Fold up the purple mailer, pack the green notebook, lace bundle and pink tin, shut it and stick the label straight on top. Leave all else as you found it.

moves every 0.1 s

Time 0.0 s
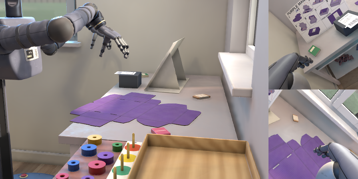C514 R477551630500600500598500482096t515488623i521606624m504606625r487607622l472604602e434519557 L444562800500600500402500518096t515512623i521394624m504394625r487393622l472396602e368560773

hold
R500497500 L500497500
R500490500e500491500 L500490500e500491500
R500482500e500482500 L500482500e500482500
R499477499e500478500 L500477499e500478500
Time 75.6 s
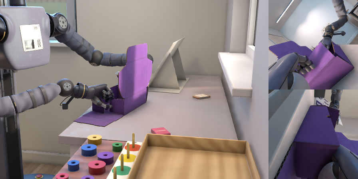C514 R480601592582553478539478590000t519536607i519550608m507545562r490543556l478542551e365589539 L503589656498573432537564567063t515492625i521415626m504414625r487414621l473412609e445570733

L495501479496503501500t500495500i500503500
L495501478499504501500t500486499i500507500m500504500r500504500l500503500
L495501478502504500500t501474496i500514499m500508499
L495502478505505498500t502471494i500517498m500511499r500505500l500504500e509498492
L496503477510504496500t500507501i500498500m500502500e512493495
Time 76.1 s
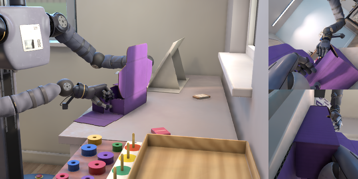C514 R480601592582553478539478590000t519536607i519550608m507545562r490543556l478542551e365589539 L500589645493574433542563565027t516468622i521428625m504423625r487418621l473416610e448573727

L496503478513503495500t499518503
L497502486509502496500t498522503i501489501
Lt499513500i501494500
L501502499501500500500
Lt500499500i500499500
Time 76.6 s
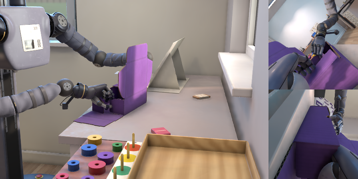C514 R480601592582553478539478590000t519536607i519550608m507545562r490543556l478542551e365589539 L499590639496582443548552571058t514492624i521417625m504421625r487420621l473418609e451570725

L501501500t500495500i500501500
Li500502500
Li500501500r500502500l500501500
L501502499503499499500t501493500i500504500m500502500r500504500l500504500
L500504498507498496500t501492500r500504500l500504500
L499505498511497494500t501493499i500505500m500502500r500503500l500504500
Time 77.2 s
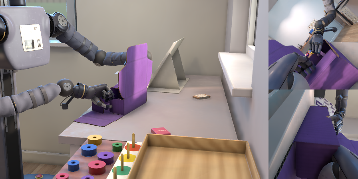C514 R479601592582553478539478590000t519536607i519550608m507545562r490543556l478542551e365589539 L498591640500586449548544576049t515485625i521419625m504423625r487424621l473422609e452569726

L498506498512497494500t501494499i500506500m500503500r500503500l500503500
L499507498512497495500i500506500m500503500r500503500l500503500
L500507498511497495500t500495500i500505500m500503500r500503500l500503500
L501507498510497495500t500495500i500505500m500503500r500503500l500503500
L502508499509497495500t500495500i500504499m500503500r500503500l500503500
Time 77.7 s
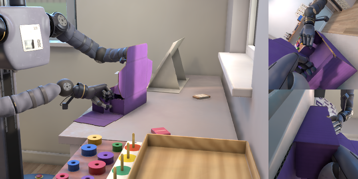C514 R479601592582553478539478590000t519536607i519550608m507545562r490543556l478542551e365589539 L498595640512594469547522586039t515480624i521425626m504427625r487428621l472427609e453565729

L503508499508498494500t500495499i500505499m500503500r500503500l500503500
L503508500506498493500t500495499m500503500r500503500l500503500
R501511499 L503507500503498492500i500504500r500503500l500503500
R500509499 L502507500501498491500t500496500m500502500
R500508499 L502506501500498490500t500496500i500504500m500502500r500502500l500502500
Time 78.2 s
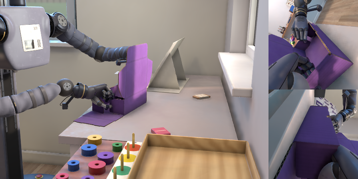C514 R479601592582553478539478590000t519536607i519550608m507545562r490543556l478542551e365589539 L500598640527593477545509589030t515475624i521428625m504431625r488433621l472431609e452564731

R500506500 L502505501500499490500t500496500m500502500r500502500
R500505500 L502505501500499491500t500496500i500505500m500503500r500502500l500502500
R500503500 L503505502499499492500t500495499r500502500l500502500
L503504502498499492500t501494499i500505499m500504499r500503500l500503500
R500503500 L503504502498499493500t501493499i499507499m500505499r500503500l500503500
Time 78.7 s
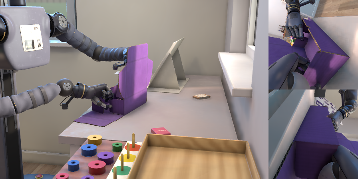C514 R479601591582553477539479590000t519536607i519550608m507545562r490543556l478542551e365590539 L501600641543587475545503589023t515470623i521430625m504433625r488436621l472434609e448564735

L503504503499499493500t500494499i499508498
L504504503499499492500t500494498i499509498m500505499
L504505503498498492500t500492498i500510498m500506498r500501500l500501500
L504505503498498493500t501492498i500510498m500507498r500502500l500502500
L504504503499499495500t501492498
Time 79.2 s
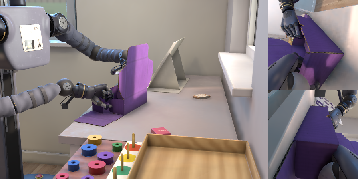C514 R479601592582553477539479590000t519536607i519550608m507545562r490543556l478542551e365590540 L502601641554580474543500590015t515465622i521434625m504436625r487438622l472437609e444563739

L504502502500500497500t501491498i500509498m500507498r500503499
Lt501491497i500510498m500507498r500504499l501501500
Lt501490497m500508498l501502500
Lt501489496i499510497
L502501501t502488496i499510497m500508498r501504499l500502500
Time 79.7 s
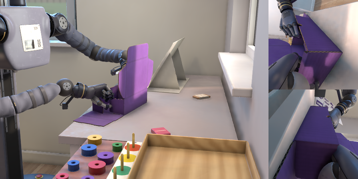C514 R479601592582553477539479590000t519536607i519550608m507545562r490543556l478542551e365590540 L502601642555579474544499590010t515463622i521437625m504438625r487439622l473439609e444563739

Lt502487496i499511497m500508497
Lt502486495m501508497
Lt502484495i499511497m501509497r500504498l500501500
Lt503483493i499511496r500505498l500502500
Lt503483493i499512496m500510496
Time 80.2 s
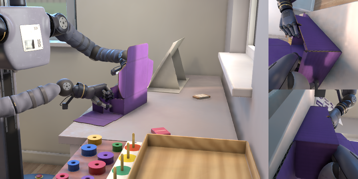C514 R479600592582552477539479590000t519536607i519550608m507545562r490543556l478542551e365590540 L502601642556579474543499590005t515461622i520441624m504441625r488441621l472441610e444563739

Lt503481493i500512496m500510496l500502500
L501502499499499500500t503481492i500512496m500510496l500503499
L501505499498499498500t503482493i500511496
L501509499498500497500t503485494i499508497m500509496
L501511500498500497500t503487496i500506498m501507497r500503499
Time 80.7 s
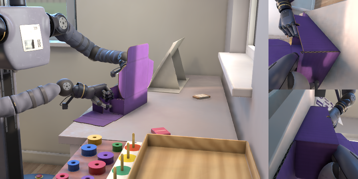C514 R479601591582553477539479589000t519536607i519550609m507545562r490543556l478542551e365590540 L503602642558576472543500590004t514462623i521443624m504443625r488442621l472442609e443564740

L501513500499500497500t503488496i500505499l501501500
L501514500499500497500t503489496i500504499m501505498
L501515500499500497500t503489496i500503499r500501500
L502518500498500497500t502489496i499504498m500503499
L502520500498501497500l500501500
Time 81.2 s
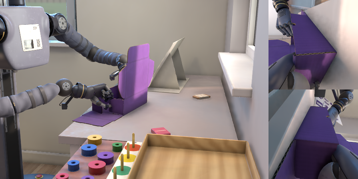C514 R479600591582552477539479589000t519536607i519550609m507545562r490543556l478542551e365590540 L503604641562573471542500591005t514463623i521444624m505443624r487442621l472443609e441565740

Lt502489496i500503499
hold
Ll500501500
Lt503489497
R503502500500500500500
hold
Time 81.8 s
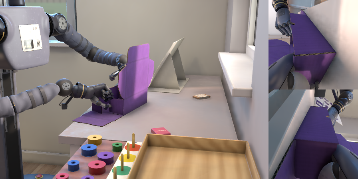C514 R479600591581553476540479589000t519536607i519550609m507545562r490543556l478542551e365590540 L503604641562573472542499591005t514464623i521444624m505443624r487442621l472443610e441566740

hold
hold
R503502500500500501500
hold
hold
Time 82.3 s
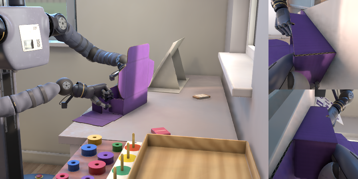C514 R479600591581554476540479589000t519536607i519550609m507545562r490543556l478542551e365590540 L503604641562573472542499591005t514464623i521444624m505443624r487442621l472443610e441566740

R503502501
Rt501517489i504485488 L502516502
Rt500506497i501494497 L502510502499502500500
Rt500499500i500501500 L503504502501502503500t502492497i500502499m500502499
Rt500498500i500502501 L503497502501502504500t501498500i500501500m500501500
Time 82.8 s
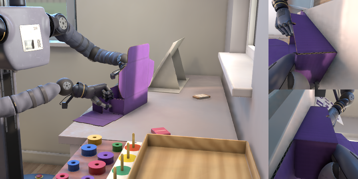C514 R479601592581554476540479589000t519536607i519551609m507545562r490543556l478542551e365590540 L503604642559577473543499590006t514463623i521443624m505442625r487442621l472443610e442565739

Rt500499500i500501500 L502491501501502505500t500501500i500499500m500499500r500499500l500499500
Rt501498500i500501500 L501492499500501503500t500502500i500499500m500498500r500498500l500498500
Rt500494500i499508500m500500502r500499501l500499501 L500496499t500503500i500497500m500497500r500496500l500498500
Rt499491500i498513499m500500503r500499502 Lt500504500i500496500m500496500r500495500l500495500
Ri499510499m499500507r500498506l500499504 Lt500505500i500495500m500494500r500494500l500493500
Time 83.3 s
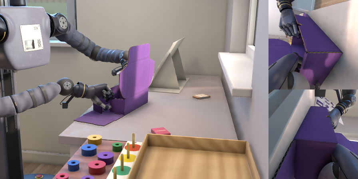C514 R479601592581554477540479589010t518528607i518561608m507544564r490542557l478541552e365590540 L503602642555579473544500590014t514468624i521439624m505438625r487437621l472439610e444564739

Rm499497509r500499504l501498505 L500501500t501505500i500495501r500495500l500493500
Rt499500500m499500511r500499506l501499506 Ll500494499
Rm500501511r500499505 Lt501502501i500498501
R500499499500500500500t499498499i499502499l501500503 L500498500501500502500i500499500m500499500l500498500
R499485500504499508500m500501505l500500502 L499482500504499508500
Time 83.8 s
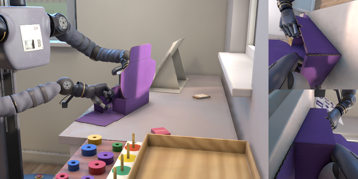C514 R479600592579556477540479589014t517525606i517565608m506544579r490540565l479539559e365590539 L503601642553581474544500590023t515473625i521435625m505434625r487433621l472431609e444563739

R496469500509498519500t499496500i499504500m500501504r500500501 L497465500506498514500t500501500i500499500m500499500r500499501l500499500
R492470494510498525500t500499500i500503500m500500499l500500501 L495460497507497516500
R488480486509498526500i499504500m500498497 L492467492508496516500t500503500i500496501m500497501r500497500l500497500
R487490477507498524500i500502500m500498496 L486482480507494515500i500497500
R486497471505497521500t500498500i499503500m500499498 L481496469505493514500t500503500i500496500m500496500r500497500l500497500
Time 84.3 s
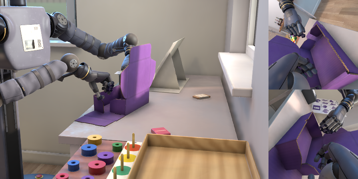C514 R472590585548587491545485588018t517523606i517570608m506543577r490540566l478539560e377575526 L497586636529595489536500593029t515475625i521431625m504431626r487430621l472428609e456560730

R486502470505497521500m500501497 L481508467504494511500t500504500i500497500m500496500r500497500l500497500
R486505471505497520500t500496500i500504500 L485517472503495509500i500497500r500497500
R487508473506497518500i500504500 L489527479502496506500t500504500i500496500m500496500r500496500l500496500
R487513476506497515500t499497500i499504500 L492534485501497503500
R487518477506498514500t499496501i499504500 L494533490500498502500t500503500i500497500m500497500r500497500l500497500
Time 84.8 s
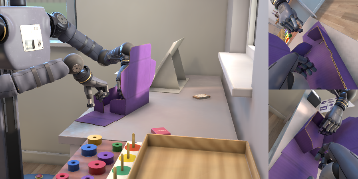C514 R464595570517598502544490589026t516519606i516576608m506544575r490540566l478539560e376566519 L490599624517598495529499596039t514480625i521426625m504426625r487426622l473423609e459568718

R488521478505498513500t499496501i499504500 L496528493500498501500
R489526479504499510500 L499521496
R490528482502499506500 L500515499
R494519489501500503500 L500514501
R499507496 L500518502t501500500i500498501
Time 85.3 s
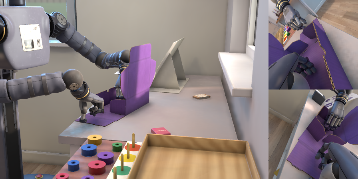C514 R458606562504600508544491589031t516515607i516579608m506544575r490540566l478539560e373568519 L489605622517598494527501596041t514482624i521427625m504424625r487424622l473422609e457571717

Li500497501
L501518503i500496501
hold
Li501495502
Lt503498500
L502518503i501494502
R502500500 Lt504498501
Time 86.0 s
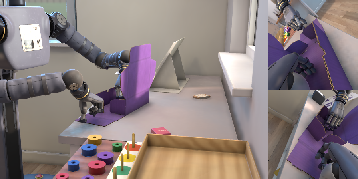C514 R458606562504600508544491589031t516515607i516579608m506544575r490540566l478539560e372568519 L489605622517598493527502596042t514483624i520427625m504424625r487424622l473422609e456571717

R502499500 Li501493502
Lt504498501i502492502
Lt504498500
Li502492501
L501519502t504498500i501491501
R504504500 Lt504498500
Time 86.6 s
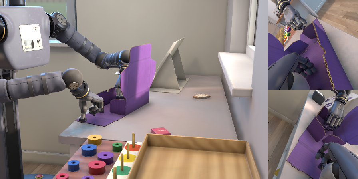C514 R458605562504600508544491589031t516515607i516579608m506544575r490540566l478539560e372568518 L489605622518598493527502596041t514482624i521426625m504424625r487424622l473422609e456571717

R506508500 Li501491501
R506510500500501501500
R505510500 Li501490501
R504507501
R503504501
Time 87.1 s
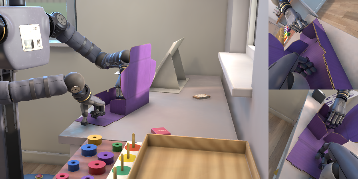C514 R459609563504600508545492589031t516515607i516579608m506544575r490540566l478539560e374569520 L489605622518598493527502596041t515481624i521426625m504424625r487424622l473422609e456571717

R504502502
R505501504 Lt505499500i500490502
R505501505 Li500489502
R505501505
R504501504500500500500
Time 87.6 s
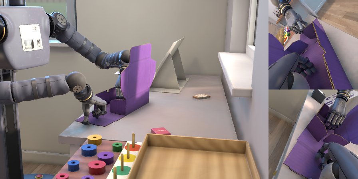C514 R460609565504600508545492589031t516515607i516579608m506544575r490540566l478539560e375569521 L489605622517598493528502596041t514482624i521426625m504424625r487424622l473422609e456571717

R503502501 Li501488501
Rt500501500
Li501487501
hold
R503502501 Li500487501
R504502503t500502500
R504502504 Lt506499500i500486501
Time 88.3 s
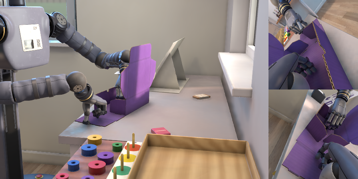C514 R461609565504600507545492589033t516513608i516579608m506544575r490540566l478539560e375569521 L489605622517598493528502596041t514482624i521426625m504424625r487424622l473422609e456571717

R504503504t499503499
hold
Li501485502
Rt499504498 Lt506499501
R503499503t499505498
R503492503 Li501484501
R505485505t499505498 Li501483501
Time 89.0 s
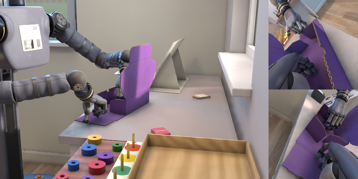C514 R461607565504600507545492589033t516513608i516579608m506544575r490540566l478539560e376569521 L489605622517598493528502596041t516481625i521427626m504424625r487424622l473422609e456571717

R506482508t499505498
R508481512 Lt504500500i501483500
R510481516t499506497 Li501482500
R513483520502500500500
R514487524504499499500
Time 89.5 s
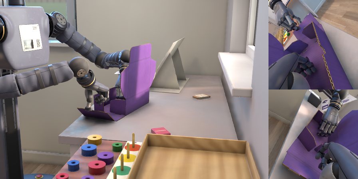C514 R463596570504600507546491589031t516515607i516579608m506544575r490540566l478539560e381566521 L489605622518598494527501596041t516481624i521426625m504424625r487424622l473422609e457571717

R515494526506499498500t498505498 Li501482501
R515500525508500497500
R514505522509500496500t499500500 Lt504502501
R514508520510500496500t500497501
R513511518511500496500t500496502 Lt503503501
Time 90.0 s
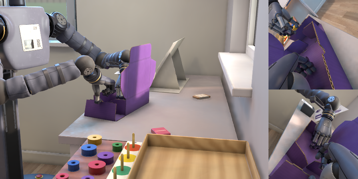C514 R470592584511597521544477587025t515521605i516579608m506544575r490540566l478539560e385570527 L489605623518598493527502596040t516480624i521424625m504424625r487424622l473422609e456571717

R511515515510500496500t500495502 L500519500
R508515510507500497500t500494502 Lt503504501
Rt501496502
R501501496499500501500t501503500i500498500 Lt503505501
R497495487495500503500t502510497i501492498m500500498r500500499l501500498
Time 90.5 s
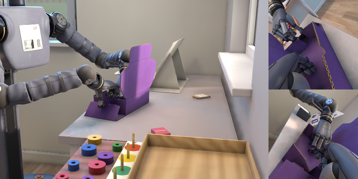C514 R472596589515595529543468584031t515515608i516579608m506544575r490540566l478539560e385574530 L489605623518598494527501596040t516480625i521425625m504424625r487424622l473422609e457571717

R494494482492500504500t502516495i502487496m500500497r500500497l501500497 Lt503505500
R494497480491500503500t501510497i501492497m500500497
R495501481492500501500t500504500i500497500m500500497r500500497l500500497 Lt502506500
R495504481492500500500t500498502i499503502m500500497r500501498
R495505480492500500500t500500501i499501502l500501499
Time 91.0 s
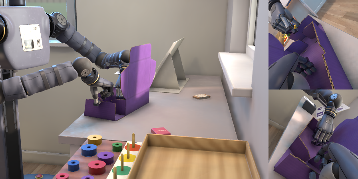C514 R468594578512598514544483588014t517527605i517569606m506544570r490540562l479539556e382569524 L489605622517598493527502596041t515481624i521426625m504424625r487424622l473422609e456571717

R495505480492500500500t501502500i500499501 L501519501503500501500
R496505484494500500500t501504499i501496499m500500501 Li501481501
Rt501504499i501495499 Lt502506501
Rt500504499i500496499m500499500
Rt500504499i500496499m500500499r500500499
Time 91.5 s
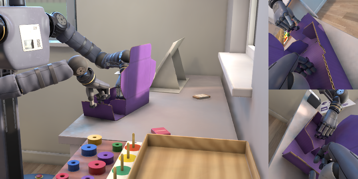C514 R465595572513599505544490589008t518531605i518565606m506544570r490541562l479540556e379567521 L489605622517598493528502596041t516481624i521426625m504424625r487424622l473422609e456571717

R503502499t500505499i500496499m500500498l500500499
Rt501505499i501496499 Li502481500
Rt501505499i501496499 Li502480500
Rt501505498i501495499 Lt501507501
Rt500506498i500495499
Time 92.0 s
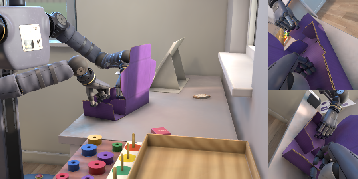C514 R465595572513599505544490589000t518538603i519559604m506544568r490541561l478540555e380567521 L489605622517598493527502596041t516481624i521425625m504424625r487424622l473422609e457571717

Rt500506498i500495499
Rt501506498i501495499r500501499
Rt501506498i501494498m500500499 Lt501508502
Rt501507497i501493497l500500499
Rt501509496i501492496 Lt500508501
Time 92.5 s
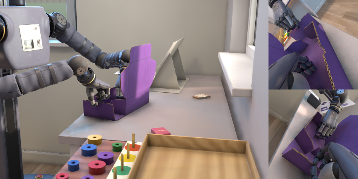C514 R465595572513599505544490589000t518541604i519556605m506544567r490542560l478540554e380567521 L489605622517598494527501596045t516481625i521418626m504424625r487424622l473422609e457571717

Rt501510495i502491496r500500499 Lt500508501i501488500
Rt501511495i502490495m500501499 Lt500498500i500496500m500501500
Rt501511494i502489494 Lt500491498i500503499m500503499
Rt501512493i501488493l501501499 Lt501485497i500508499m500504499
R503503499t501513492i501487492m500500499r499500499 L501519501
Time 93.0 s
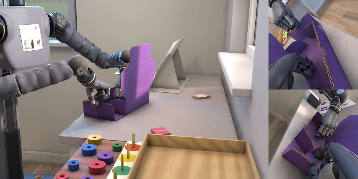C514 R465595572513599505544490589000t519542605i520556606m506545566r490542559l478540553e380567521 L489605622517598494527501596044t515481624i521416625m504427625r487424622l473422609e457571717

hold
R502503499t501515491i501485491 Lt502494499
Lt501501500m500499500
Rt502516490i502484490m500500499r500501499l500500499 Lt501504501i500504501
Lt501505501m500498500
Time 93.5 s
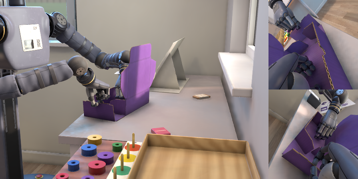C514 R465596572513599505544489589000t517542605i519556607m506544565r490542558l478541553e379567521 L489605622517598492527503596033t514472623i520419625m504428625r487424622l473422609e456571717

R505499502497501502500t503517488i503484488m500500499r500501499 Lt501506502i501502501m500498501
R508492507493501504500 Lt501507502
R510486512490501505500t504518487i504483488m500500499r500500499
R511484514489501505500 Li501500501
R511484515491501505500t504519487i504481487l500501499 Lt501508502m500499500
